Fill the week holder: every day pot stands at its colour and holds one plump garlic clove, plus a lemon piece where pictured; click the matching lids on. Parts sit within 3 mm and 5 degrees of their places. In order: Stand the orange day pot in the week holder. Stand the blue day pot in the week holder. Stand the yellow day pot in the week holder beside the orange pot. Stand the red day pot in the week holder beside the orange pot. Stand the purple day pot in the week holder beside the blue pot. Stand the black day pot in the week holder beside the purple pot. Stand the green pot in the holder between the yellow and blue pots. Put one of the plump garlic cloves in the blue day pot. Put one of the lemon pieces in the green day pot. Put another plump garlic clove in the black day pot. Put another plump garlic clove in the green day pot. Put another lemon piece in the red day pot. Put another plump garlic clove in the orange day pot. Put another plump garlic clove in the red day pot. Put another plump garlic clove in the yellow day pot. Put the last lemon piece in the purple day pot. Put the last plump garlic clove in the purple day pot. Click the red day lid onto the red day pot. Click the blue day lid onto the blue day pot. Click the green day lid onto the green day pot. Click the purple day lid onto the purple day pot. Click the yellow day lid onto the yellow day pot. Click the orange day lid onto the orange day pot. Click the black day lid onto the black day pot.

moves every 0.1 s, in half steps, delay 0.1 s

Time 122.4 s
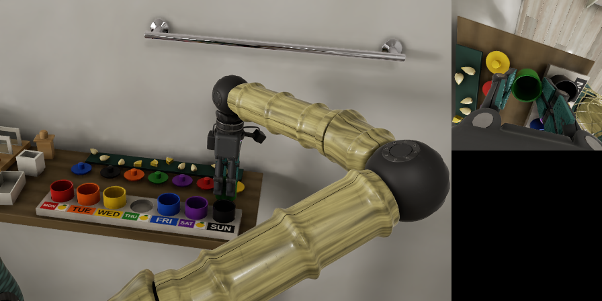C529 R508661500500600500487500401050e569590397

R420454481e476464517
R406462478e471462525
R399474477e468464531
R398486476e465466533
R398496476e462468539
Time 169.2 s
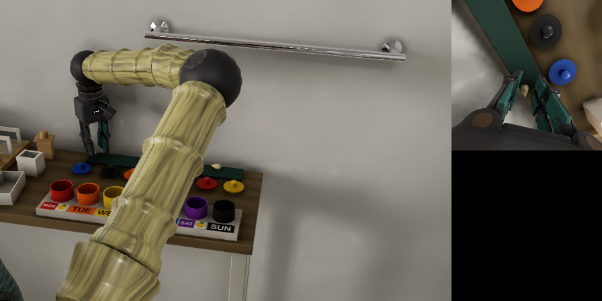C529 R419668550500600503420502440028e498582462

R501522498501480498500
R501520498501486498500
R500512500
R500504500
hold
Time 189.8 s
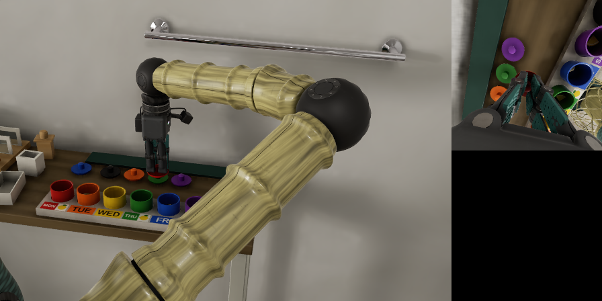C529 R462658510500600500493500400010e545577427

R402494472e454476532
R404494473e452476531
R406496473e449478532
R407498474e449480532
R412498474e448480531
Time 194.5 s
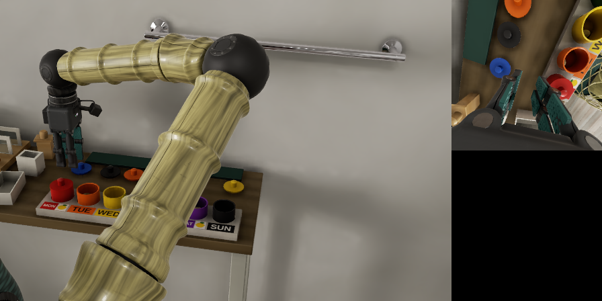C529 R412658518500600499493499400030e508572452

R503534564e478530529
R503532547e482526522
R500522525e492516511
R499512506
hold
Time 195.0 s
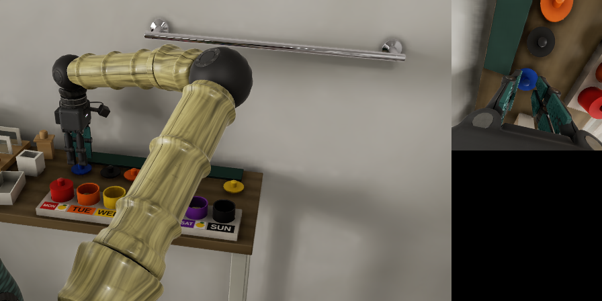C529 R412667533500600499493499400030e503580459

hold
hold
R500516500
R500528500
R500526500
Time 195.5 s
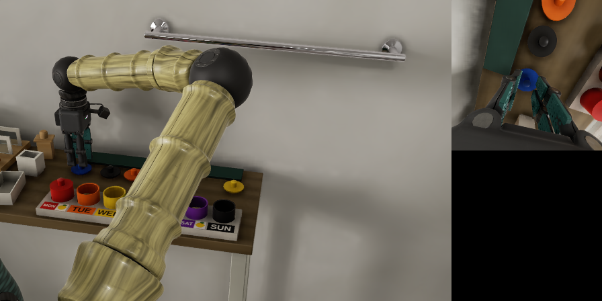C529 R412668533500600500493500400030e503580459

R500514500
hold
hold
R500500500500500500470
hold
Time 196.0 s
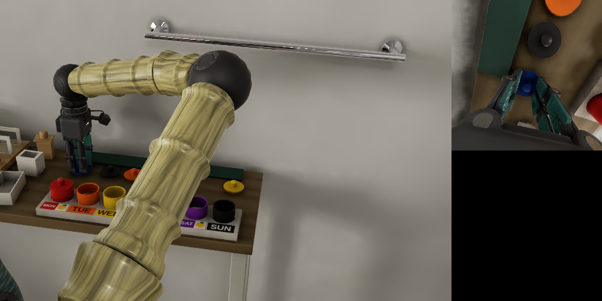C529 R412672533500600500493500400030e503581460

hold
hold
hold
hold
R512488490
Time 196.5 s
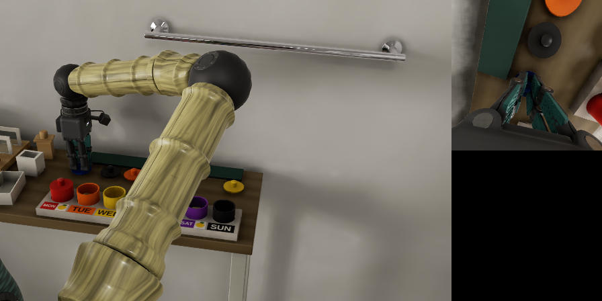C529 R413672533500600500493500400011e503581460

R526476480e531488480
R542466468e548484469
R554466461e557480460
R565466453e564478450
R572468447e570480444
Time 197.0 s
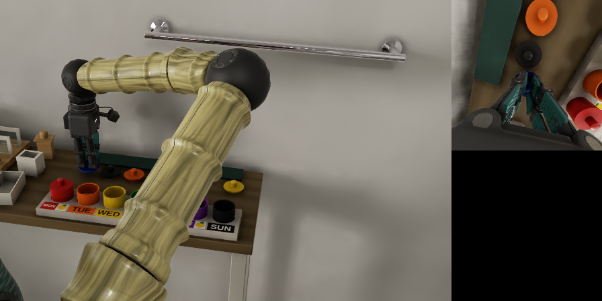C529 R423665525499600500493500400011e516576450

R578472441e574486439
R583476440e579490435
R584482438e579496431
R585484436e578502428
R584486438e575504426
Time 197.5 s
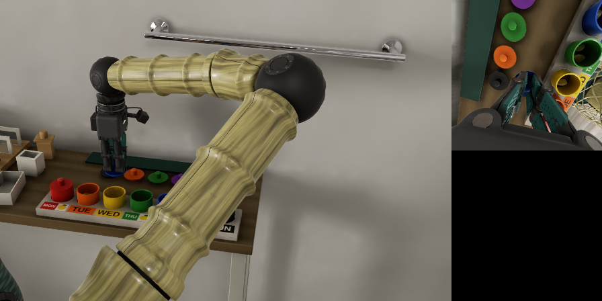C529 R445659509499600500493500400011e538574432

R586490439e571508424
R582494441e568514425
R575496447e561518430
R566498451499500497500e551518436
R559500456e544518442
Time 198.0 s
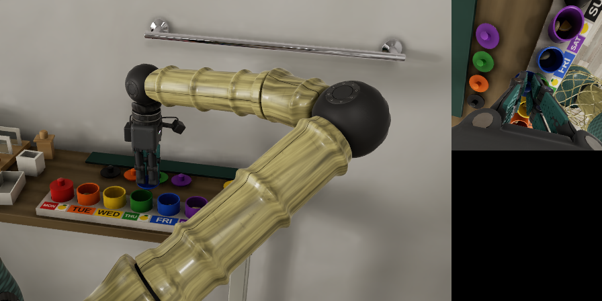C529 R465657494499600500493500400011e553577415

R547500466e535518455
R533502476
R515504488
R504504497
R500506500
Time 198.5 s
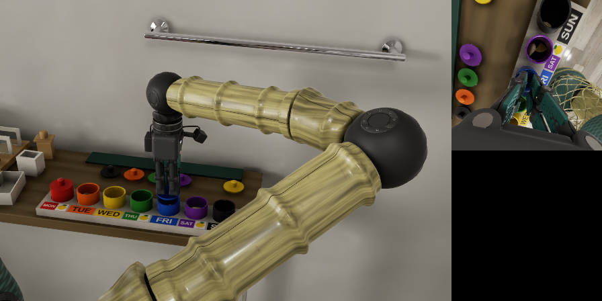C529 R476657486500600500493500400011e562582404

R500506500
hold
hold
R497500501
hold
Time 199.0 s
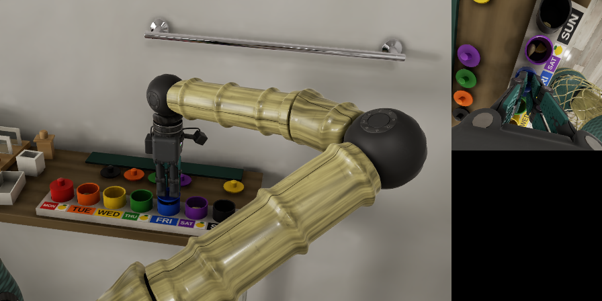C529 R476658486500600500493500400011e562582404

hold
hold
R500504500
R500508500
R500512500
R498516499
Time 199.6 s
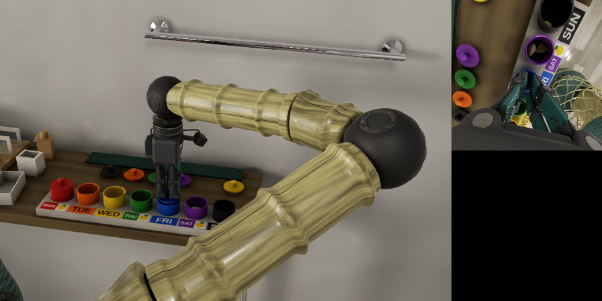C529 R476660486500600500493500400011e562582404

R498524499
R498528499
R500534500
R500538500
hold
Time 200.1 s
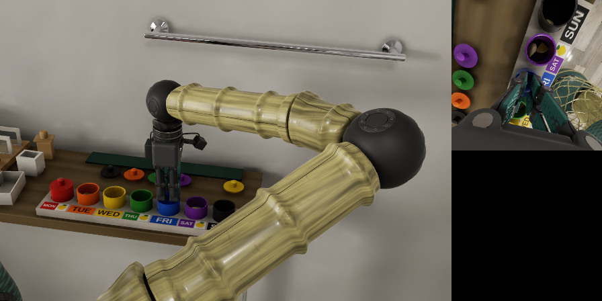C529 R476661486500600501493501400010e562582405

R500532500
R500516500
R500500500497500501519e503506499
R498496499
hold
hold
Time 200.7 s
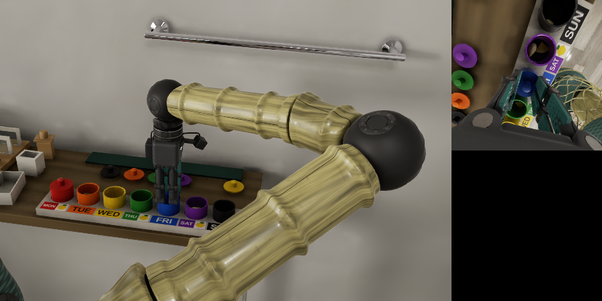C529 R476661486500600500493500400030e562583405

hold
hold
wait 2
R500486500
R498472504
R493468519
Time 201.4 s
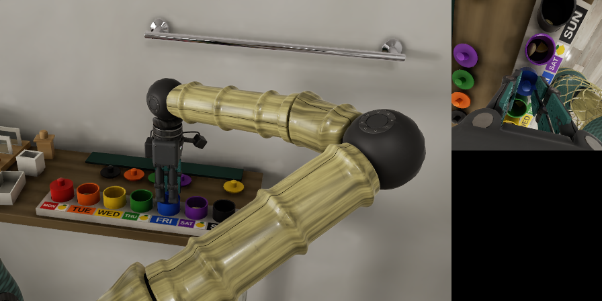C529 R476660486500600500493500400030e562582404

R486476540
R481494562e471490548
R478508577e463498562
R475520586e457502570
R472526593e451504573
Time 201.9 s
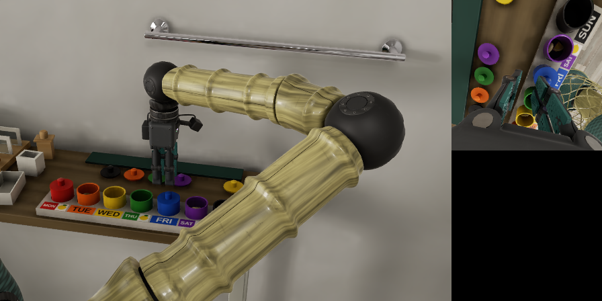C529 R473656499500600499493499400030e555579414

R474532590e452508570
R477534583e455512565
R480532569e463516553
R485528551
R491520527
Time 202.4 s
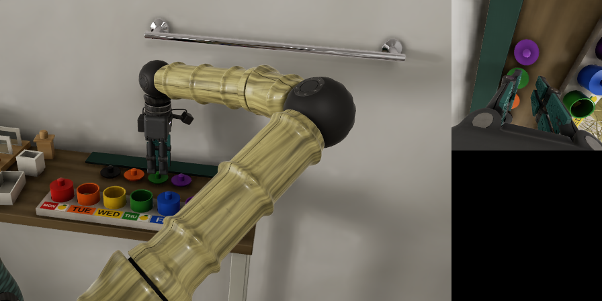C529 R466664522500600499493499400030e542582432

R498512508
hold
hold
hold
R498514499
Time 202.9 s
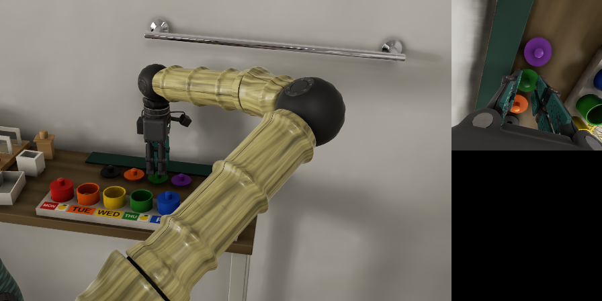C529 R465667525500600500493500400030e540583435

R498528499
R500526500
R500514500
hold
R498502499
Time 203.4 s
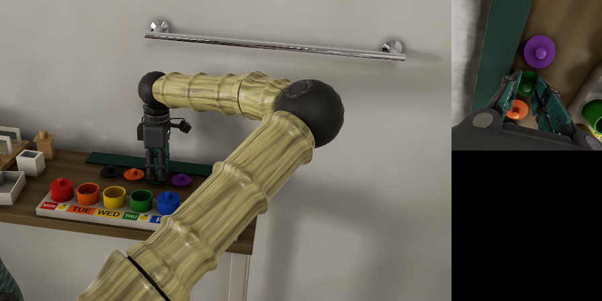C529 R465672525500600500493500400030e540584436

R500500500500500500470
hold
hold
R498500499
hold
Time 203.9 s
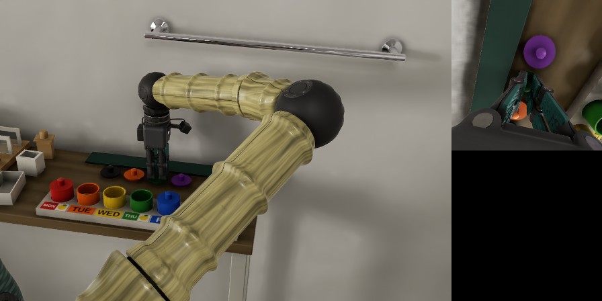C529 R465672525500600500493500400011e540584436

hold
R498486486
R495472470e516490479
R493460453e520484470
R491458443e521478464
